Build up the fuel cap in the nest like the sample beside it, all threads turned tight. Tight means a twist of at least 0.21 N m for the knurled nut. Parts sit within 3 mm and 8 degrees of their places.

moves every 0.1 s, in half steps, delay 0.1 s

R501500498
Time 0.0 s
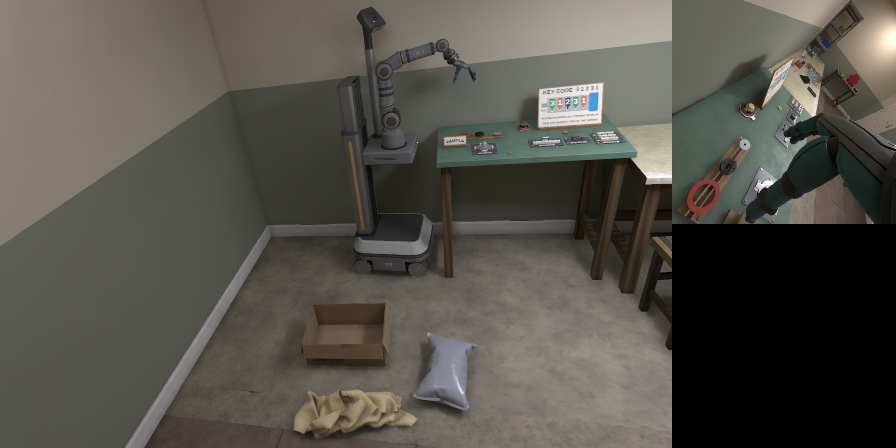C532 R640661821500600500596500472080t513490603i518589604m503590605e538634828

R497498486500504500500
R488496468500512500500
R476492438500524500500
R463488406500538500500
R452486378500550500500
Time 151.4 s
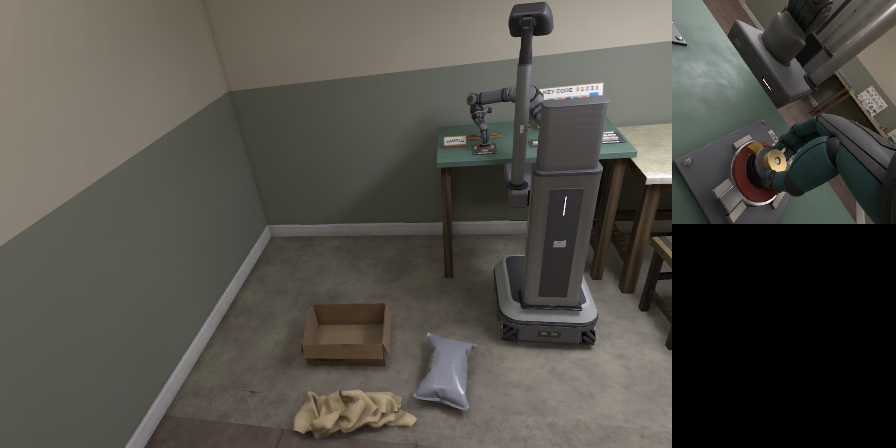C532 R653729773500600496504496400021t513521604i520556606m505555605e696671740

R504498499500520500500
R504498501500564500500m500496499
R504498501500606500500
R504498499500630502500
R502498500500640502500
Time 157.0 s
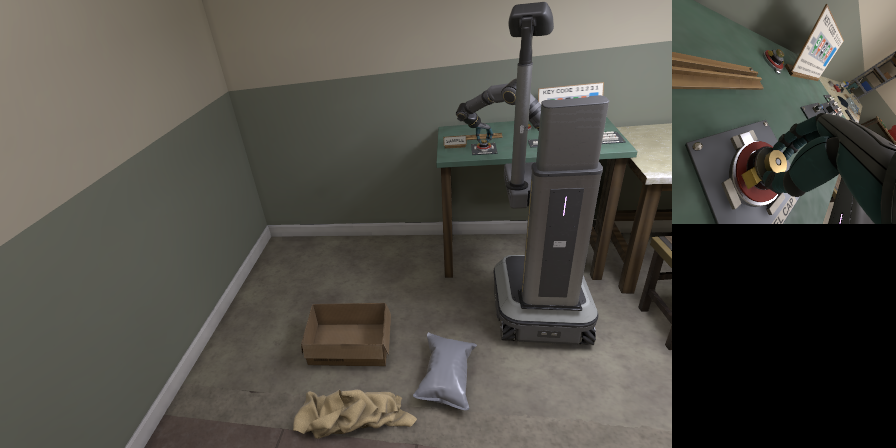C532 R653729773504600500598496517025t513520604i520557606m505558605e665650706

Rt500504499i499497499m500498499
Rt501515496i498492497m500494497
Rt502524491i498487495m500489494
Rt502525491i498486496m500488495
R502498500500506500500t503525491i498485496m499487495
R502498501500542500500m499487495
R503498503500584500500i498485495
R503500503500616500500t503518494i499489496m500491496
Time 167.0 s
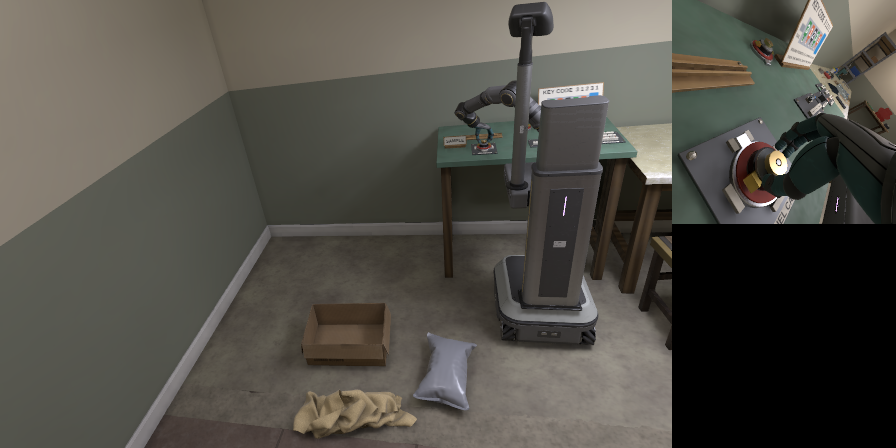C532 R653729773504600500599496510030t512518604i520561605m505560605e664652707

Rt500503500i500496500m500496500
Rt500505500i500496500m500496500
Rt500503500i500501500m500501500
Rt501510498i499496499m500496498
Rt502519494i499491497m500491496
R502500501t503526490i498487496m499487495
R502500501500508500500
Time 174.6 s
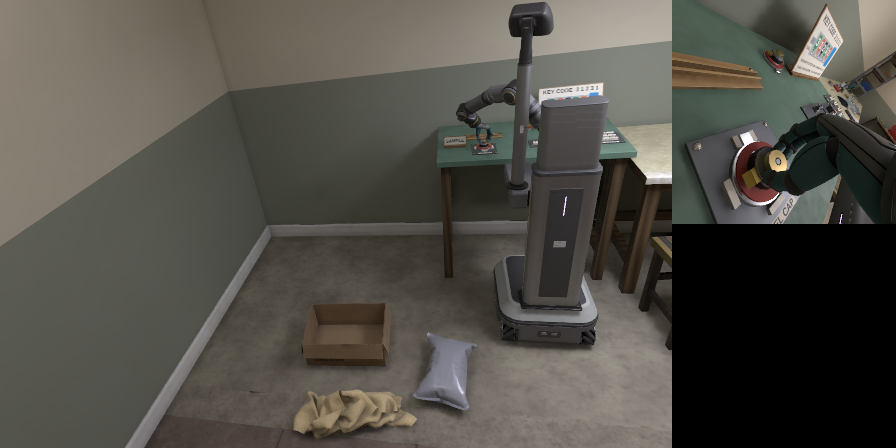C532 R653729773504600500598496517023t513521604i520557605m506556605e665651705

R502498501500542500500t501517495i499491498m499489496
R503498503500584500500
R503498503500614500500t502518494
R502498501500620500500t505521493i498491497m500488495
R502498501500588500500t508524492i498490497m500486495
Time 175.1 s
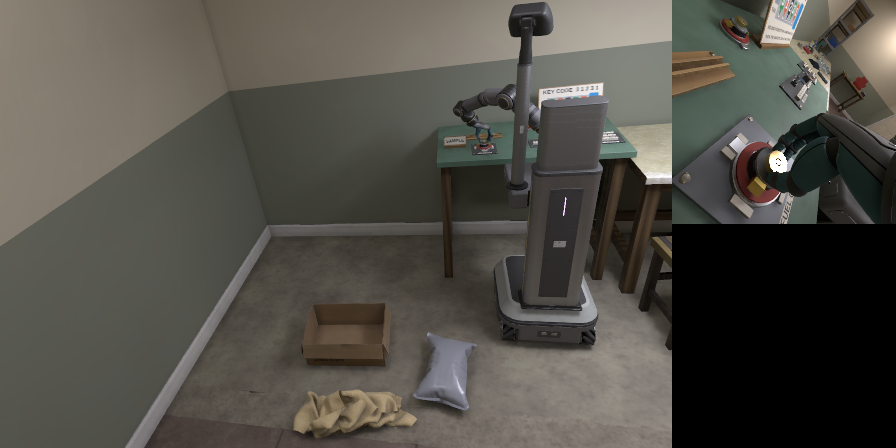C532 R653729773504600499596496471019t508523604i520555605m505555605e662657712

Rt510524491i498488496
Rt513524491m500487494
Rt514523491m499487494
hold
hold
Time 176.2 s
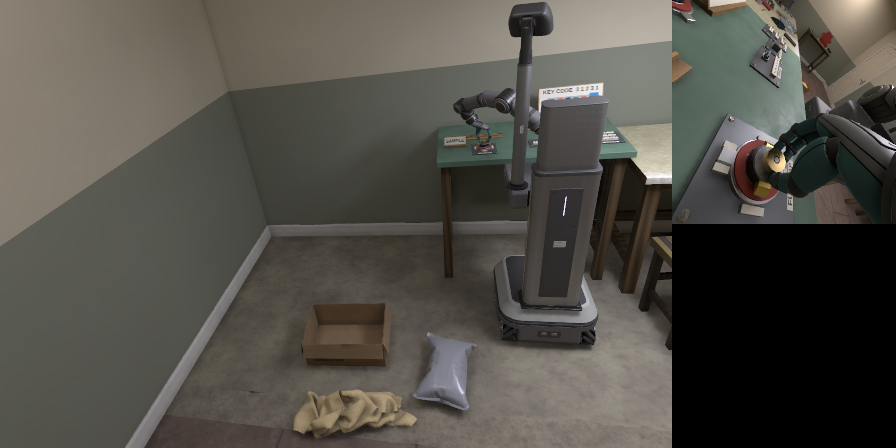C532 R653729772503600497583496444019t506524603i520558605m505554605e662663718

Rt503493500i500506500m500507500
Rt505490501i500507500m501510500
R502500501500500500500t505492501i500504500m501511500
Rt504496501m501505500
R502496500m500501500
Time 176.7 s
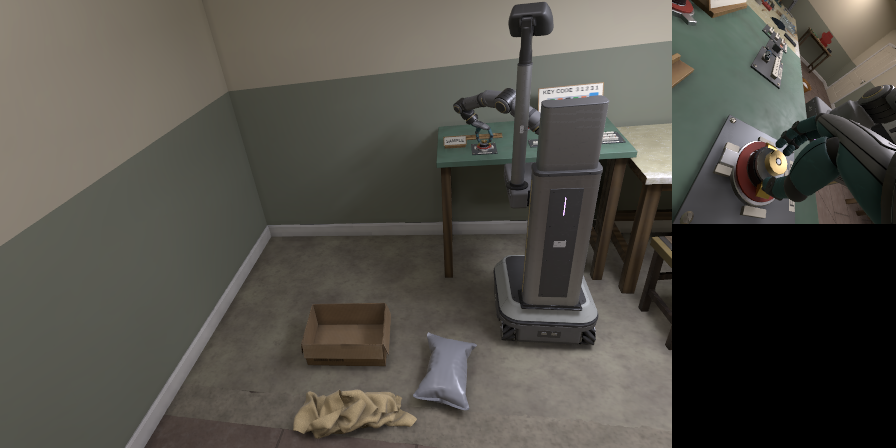C532 R653729773504600498583496444038t511514604i520565605m506566605e662663719

R502480500500500502500m500498500
R504458499503498503500
R505438495503494505500
R508424490503486505500t501496500i500504500m500504500
R514414476503472505500t501491500i500509500m500509500
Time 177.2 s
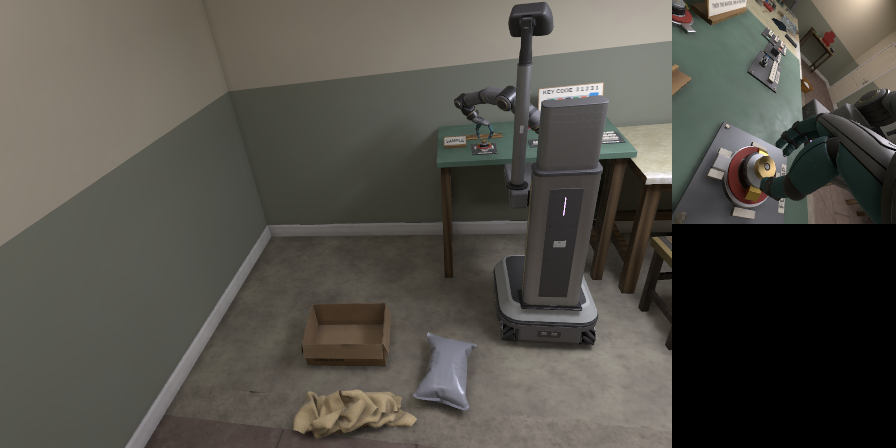C532 R654722773502600499584498446038t512514604i520565605m506565605e663660717

R520410466501458504500t500486500i500514500m500514500
R524412459500448502500t500483500i500517500m500517500
R523422459500448500500t500483499i499516499m500517500
R518440466500458498500
R514458476500470498500
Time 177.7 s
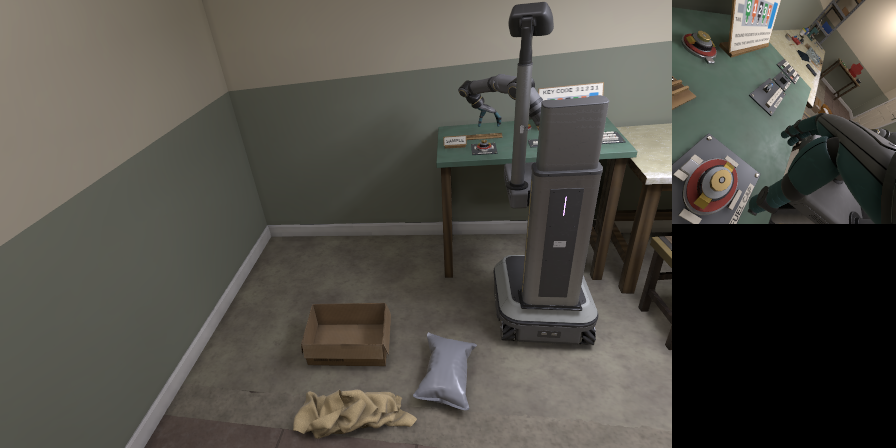C532 R657704765499600500597501474080t513493604i520587605m506586605e671646705

R509478487i500501500
R505490495500492500500
hold
hold
hold
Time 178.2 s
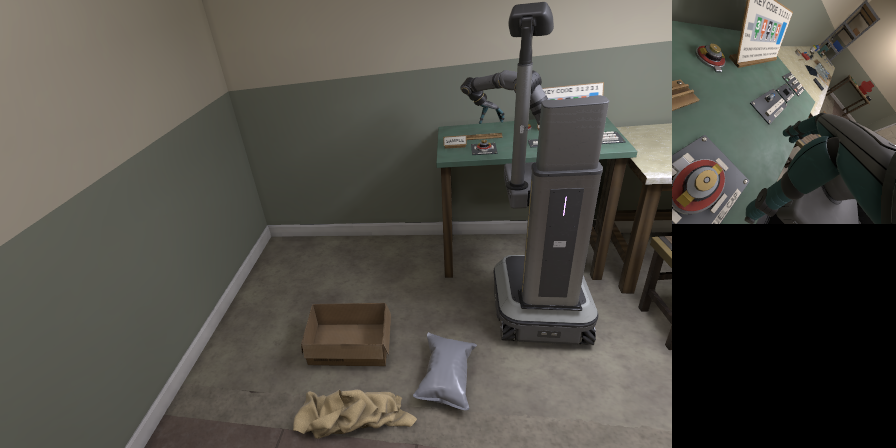C532 R658700763500600500599500485080t513489603i520589604m506589605e675642700

hold
hold
hold
hold
hold
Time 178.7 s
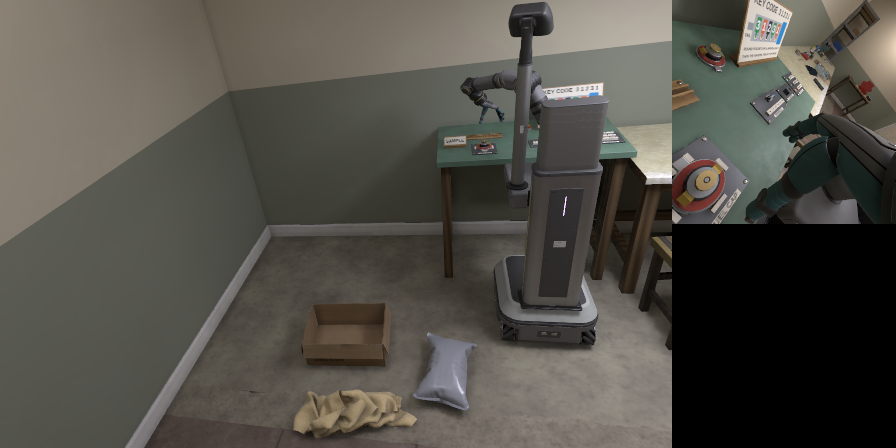C532 R658700763500600500599500485080t513489603i520589604m506589605e675642700

hold
hold
hold
hold
hold
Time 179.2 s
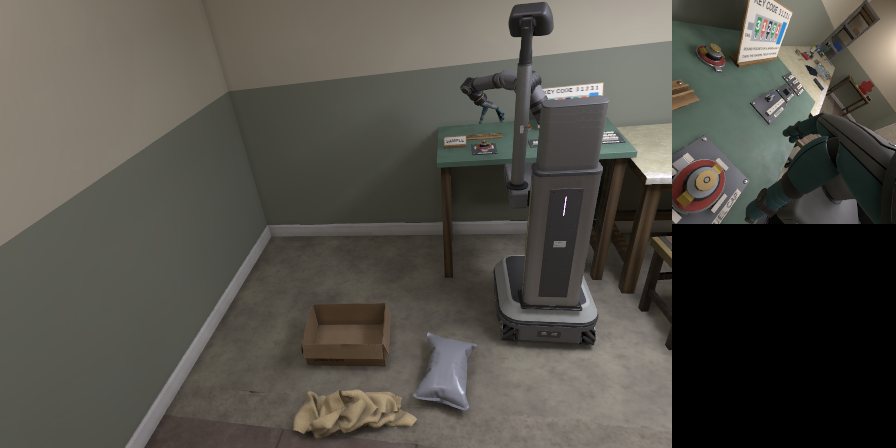C532 R658700763500600500599500484080t513489603i520589604m506589605e675642700

done
